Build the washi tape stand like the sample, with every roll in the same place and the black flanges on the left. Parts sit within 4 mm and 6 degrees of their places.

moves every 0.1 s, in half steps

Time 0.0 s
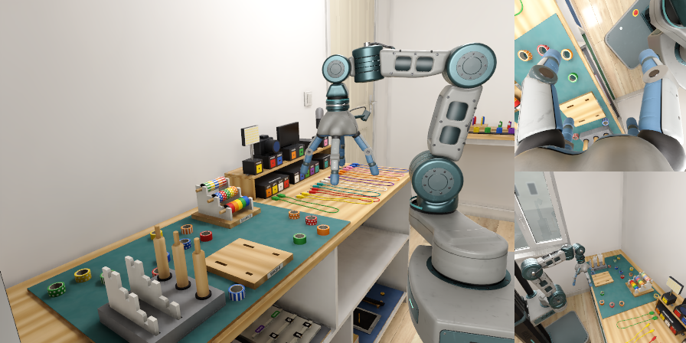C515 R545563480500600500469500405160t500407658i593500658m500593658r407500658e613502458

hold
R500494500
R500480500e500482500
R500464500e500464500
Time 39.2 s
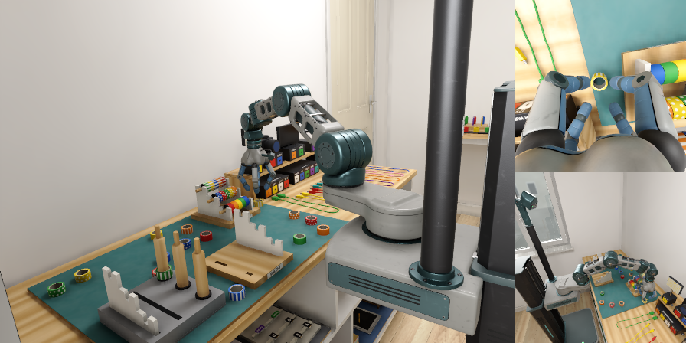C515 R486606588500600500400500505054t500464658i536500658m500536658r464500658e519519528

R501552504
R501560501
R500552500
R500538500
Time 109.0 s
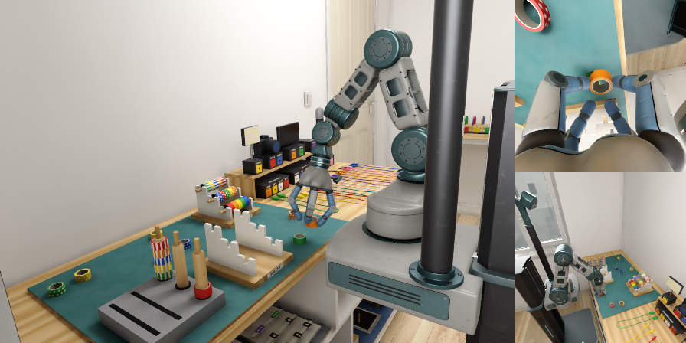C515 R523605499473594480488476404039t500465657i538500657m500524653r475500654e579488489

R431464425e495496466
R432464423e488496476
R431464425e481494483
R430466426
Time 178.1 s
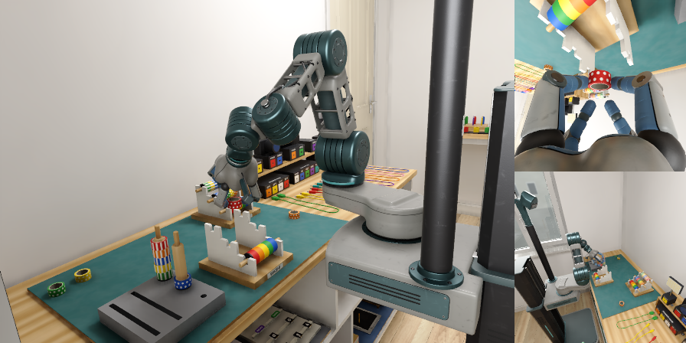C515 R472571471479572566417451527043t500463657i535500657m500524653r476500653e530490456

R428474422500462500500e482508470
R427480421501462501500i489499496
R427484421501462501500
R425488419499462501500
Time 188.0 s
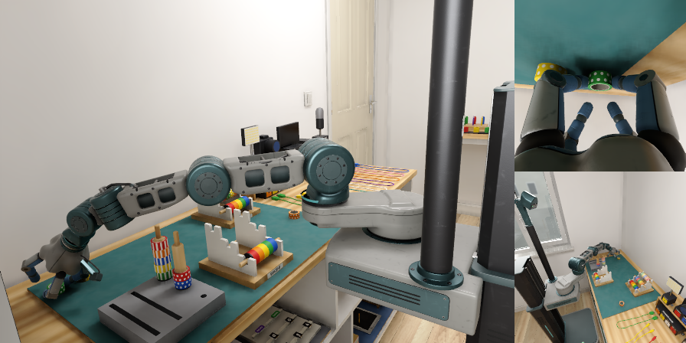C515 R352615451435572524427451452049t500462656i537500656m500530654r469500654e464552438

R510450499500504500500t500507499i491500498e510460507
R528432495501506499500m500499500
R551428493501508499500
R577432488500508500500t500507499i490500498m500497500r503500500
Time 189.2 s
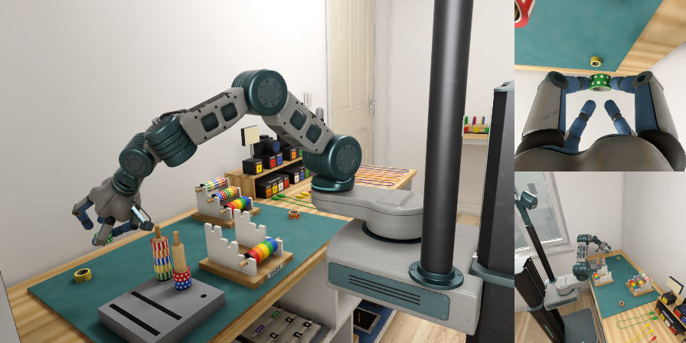C515 R397578443439572535421450464040t500466657i535500657m500524654r475500653e497506442

R598450484500510500500
R602456483501510499500
R604464481500510497500
R607472481500510497500
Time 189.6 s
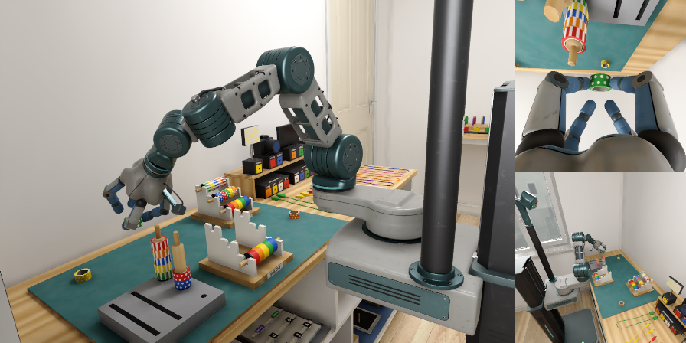C515 R419568439441572538419450469040t500466657i535500657m500524654r475500653e511496444

R602482483501510499500
R591492485501510499500e547492502
R567504489e531498501
R538518494500506497500
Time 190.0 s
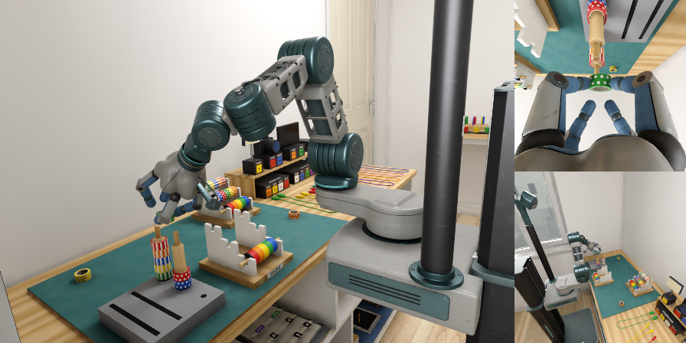C515 R438566437444571541417450473040t500466657i535500657m500524654r475500653e521493445

R514520495
R503512497
hold
hold
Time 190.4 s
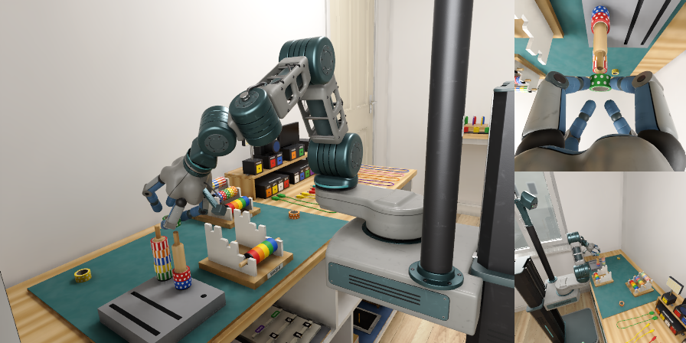C515 R439568436445572542417451475040t500466657i535500657m500524654r475500653e521493444

hold
hold
hold
hold
R504522499
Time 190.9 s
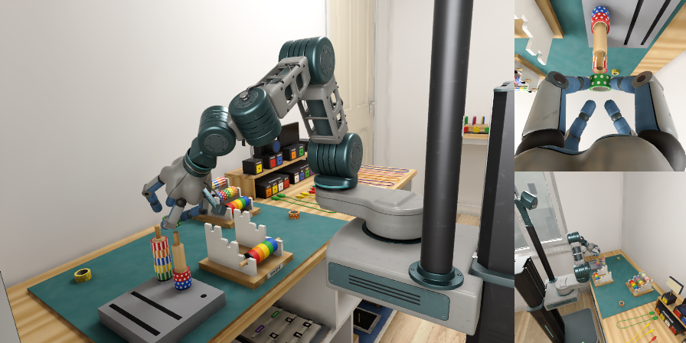C515 R439568436445572542416451475040t500466657i535500657m500524654r475500653e521494444

R507544496
R507558496
R507560496
R504558499
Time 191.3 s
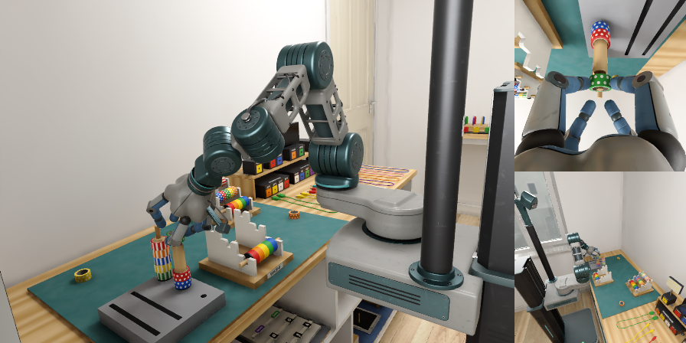C515 R441579435445572543417451475040t500466657i535500657m500524654r475500653e520496441

R503554500
R500550500
R500550500
R500548500500500500500
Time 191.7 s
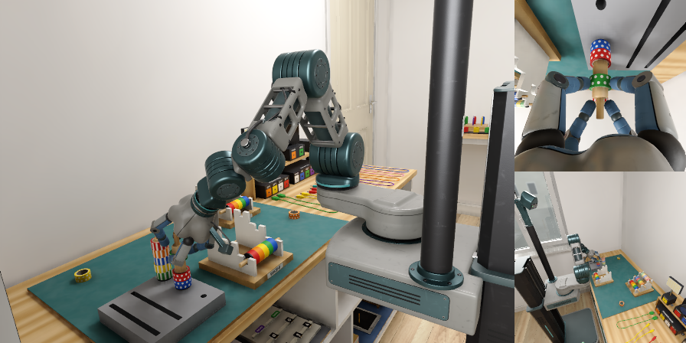C515 R441591435445572543416451475040t500466657i535500657m500524654r475500653e517500438

R500540500
R500522500
R500508500
hold
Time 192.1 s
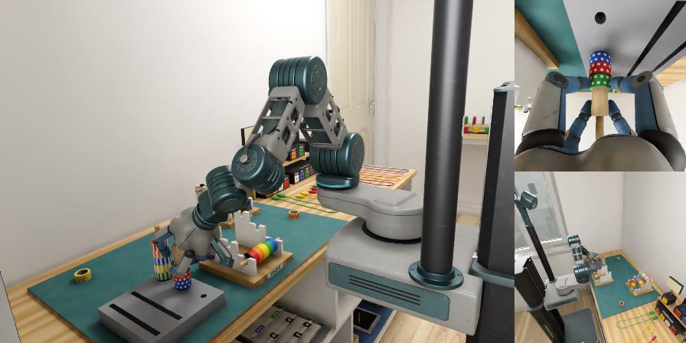C515 R441596435445572543417451475040t500466657i535500657m500524654r475500653e515503436

hold
Rt500504499i492499498
Rt500501499i497500499
Rt500499500i501500500m500501500r499500500
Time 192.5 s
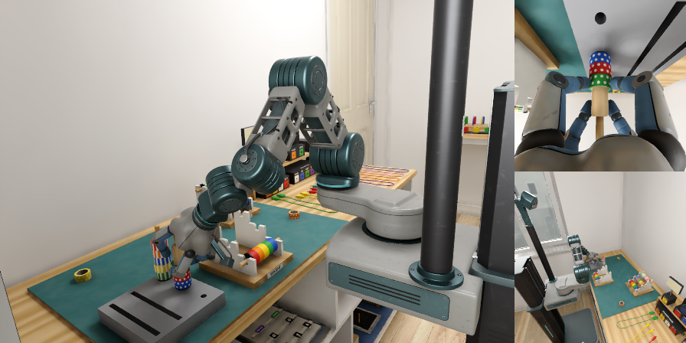C515 R441596435445572543417451475040t500465657i535500657m500524654r475500653e515503436

Rt500497500i503500500m500503500r497500500
Rt500496500i505500500m500506500r494500500
Rt500492500i508500500m500513502r487500502
Ri508500500m500514503r487500503
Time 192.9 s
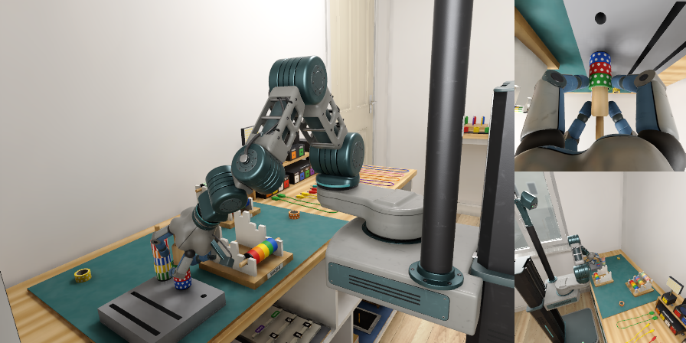C515 R441596435445572543417451475051t500460657i540500657m500530654r470500654e515503436

R500498500t500497500i503500500m500512503r489500503
R500496500r493500502
R500482500m500504501
R500464500
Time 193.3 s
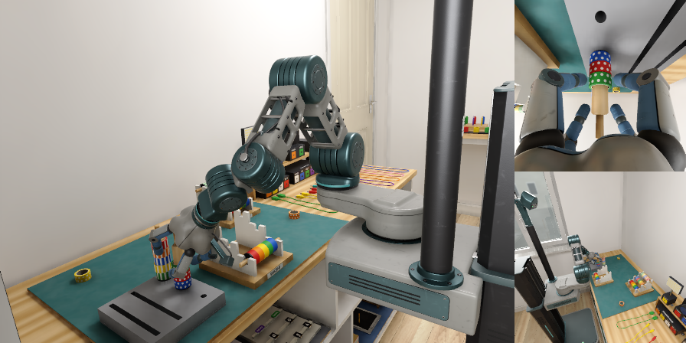C515 R441595435445572543417451475066t500457657i544500657m500541657r459500657e516502436

R500438500r498500501
R500416500
R500402500
R499402501
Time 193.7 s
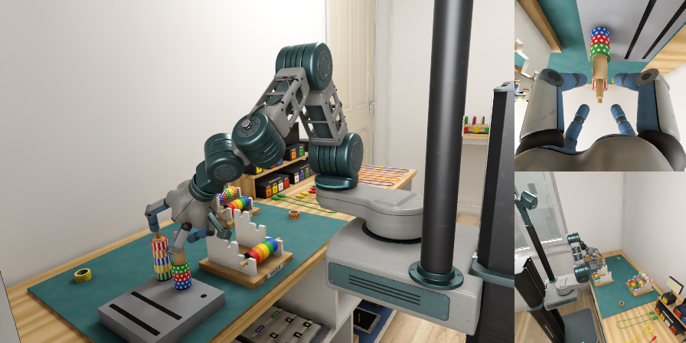C515 R441578435445572542417451475066t500457657i543500657m500542657r457500658e520496442

R493420504
R480442508
R454468519
R431492527
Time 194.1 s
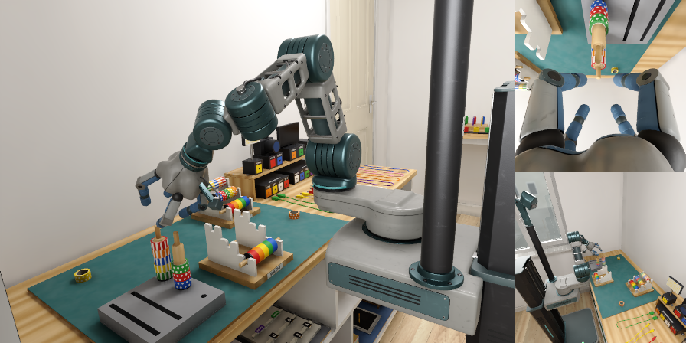C515 R436565437445572542416451475066t500457657i543500657m500542657r457500658e520493445

R414510535
R406518537499498501500
R404528539e445532503
R406536537e442542503
